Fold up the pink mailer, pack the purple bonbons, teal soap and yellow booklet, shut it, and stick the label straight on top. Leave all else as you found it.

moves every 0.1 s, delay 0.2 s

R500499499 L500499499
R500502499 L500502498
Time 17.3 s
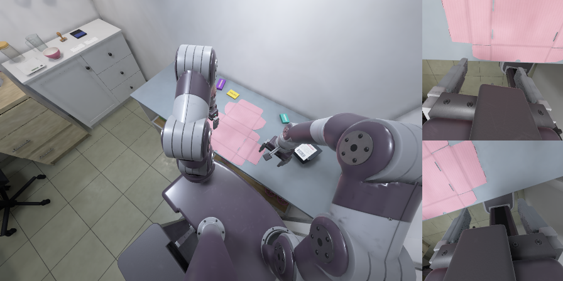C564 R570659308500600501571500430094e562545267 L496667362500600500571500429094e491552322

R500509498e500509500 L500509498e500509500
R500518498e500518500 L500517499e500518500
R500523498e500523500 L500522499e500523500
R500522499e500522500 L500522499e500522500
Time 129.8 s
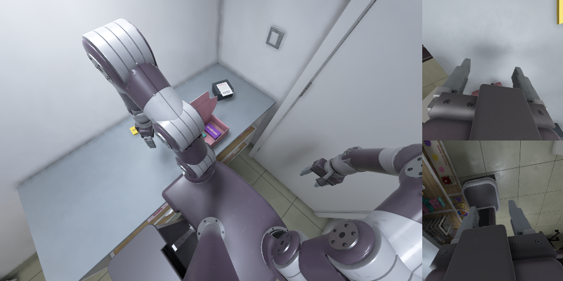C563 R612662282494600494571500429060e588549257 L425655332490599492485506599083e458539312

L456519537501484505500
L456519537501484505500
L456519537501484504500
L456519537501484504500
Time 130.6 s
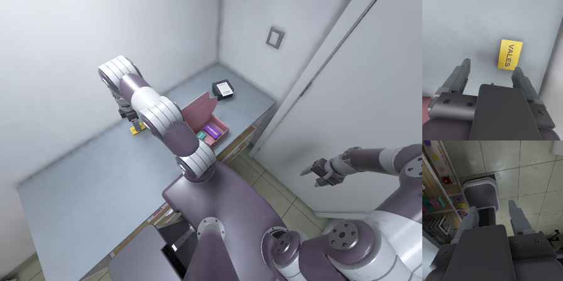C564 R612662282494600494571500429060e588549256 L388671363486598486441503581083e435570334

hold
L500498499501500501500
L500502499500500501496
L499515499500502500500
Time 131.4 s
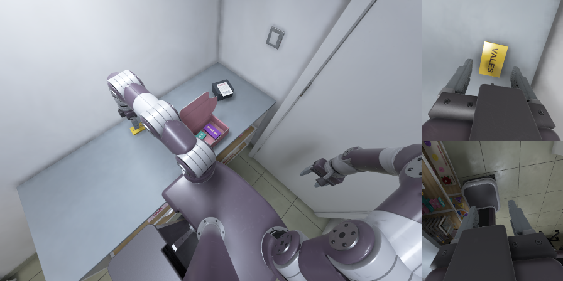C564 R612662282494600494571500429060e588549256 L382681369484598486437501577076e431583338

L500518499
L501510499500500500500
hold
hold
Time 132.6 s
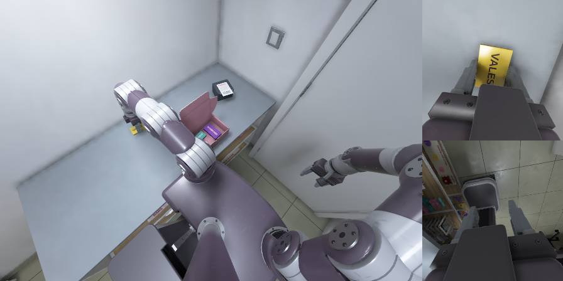C564 R612662282494600494571500429060e588549256 L381693368483598487439501580058e429592339

hold
hold
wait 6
L501475500
L502451498
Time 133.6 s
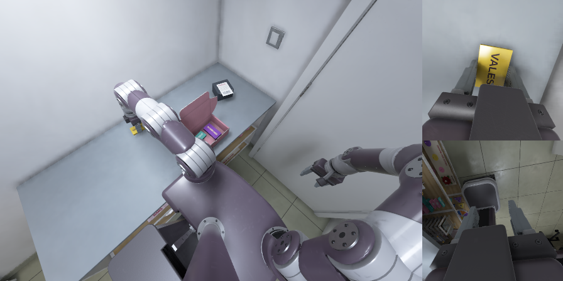C564 R612662282494600494571500429060e588549256 L381693368483598487439501580057e429592339

L508440491500502500500
L515447480498505499500
L524463467496509498500
L531479456494513498500
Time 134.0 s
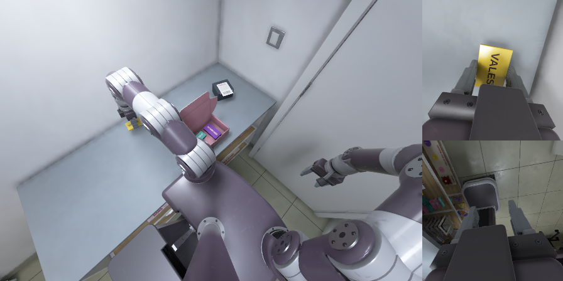C564 R612662282494600494571500429060e588549256 L383675366483598487441500581057e432578337

L535489450493514498500
L536491448493514498500
L536492448493514498500
L537492449493515498500
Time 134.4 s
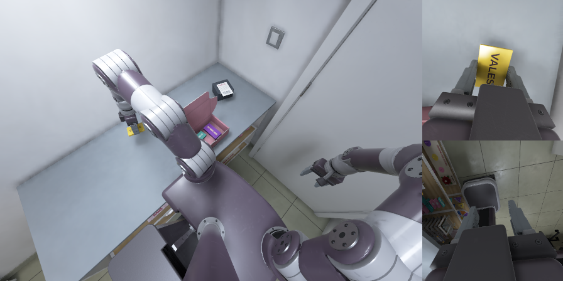C564 R612662282494600494571500429060e588549256 L396667349482597483457507590057e440560329

L537491449493515497500e518475479
L537491449493514497500e517477479
L541491453493515498500
L546492459494516498500
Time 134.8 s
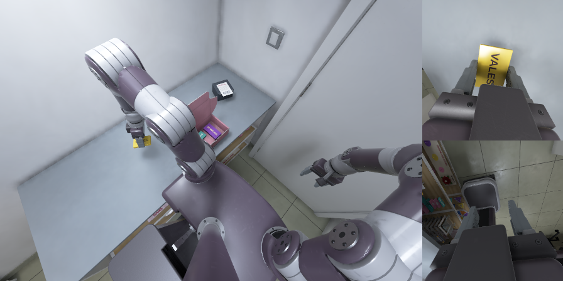C564 R612663282494600494571500429060e588549257 L410664328480596479478516596057e447550319

L551490470495516497500
L556489481496515495500
L559489494497515495500
L560490505499514494500
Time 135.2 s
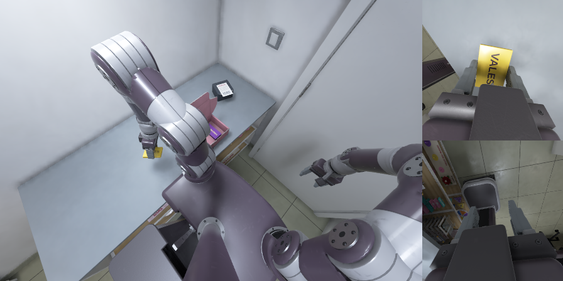C563 R612663282494600494571500429060e588549257 L429660314477595477500524597057e459542311

L559490511500513494500
L558491515500513494500
L558493518501514494500
L557497522502514494500e525496500
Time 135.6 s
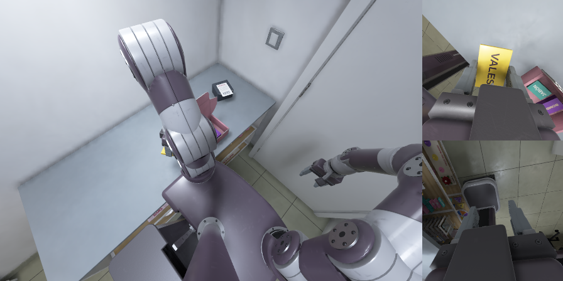C563 R612663282494600494571500429060e588549257 L454656316478595479521525594057e475536308

L553502528504514494500e522503504
L550508535505515494500
L544513541507515496500
L539518545509515497500
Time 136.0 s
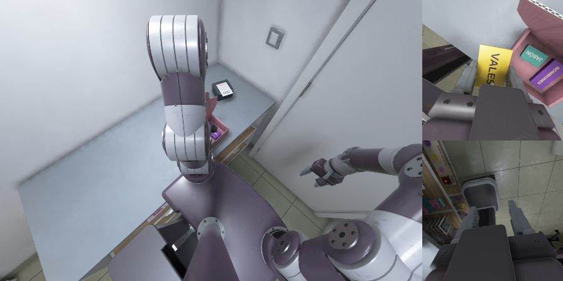C563 R612662282494600494571500429060e588549257 L477654327480597487542520589057e486533308

L535522548510515497500
L532524548510515497500
L530528547510514498500
L525533542510512498500
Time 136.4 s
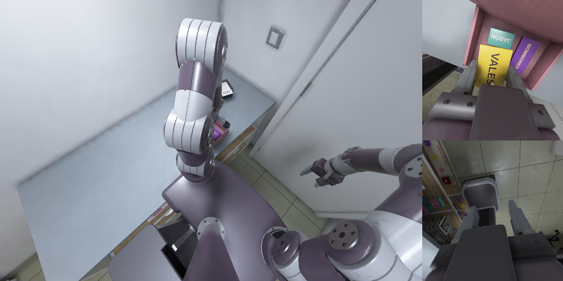C564 R612662282494600494571500429060e588549256 L493663346482598502560509579057e494539319

L515542528507508499500
L506547514
L501539505502501499500
L499524501502500499512
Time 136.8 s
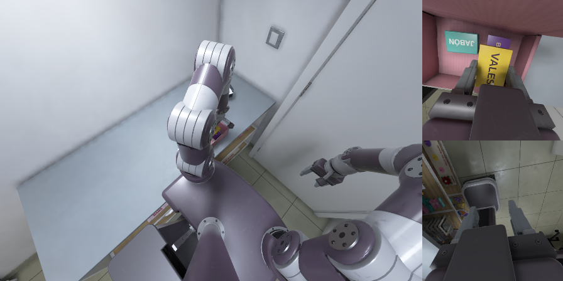C564 R612662282494600494571500429060e587549256 L501679360484598513571502570057e501554329

L500511500
L500503499
hold
hold
